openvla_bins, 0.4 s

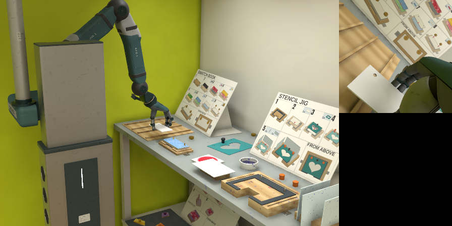R -43 64 2049, 1 96 28, 87 -14 48, 55, tips 15 10 125, 21 81 126, 4 80 125. Base. Camera 683, 0 -96 -27

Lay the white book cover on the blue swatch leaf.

128 128 128 128 128 128 107 128 128 128 128 128 128 128 128 128 42 128 128
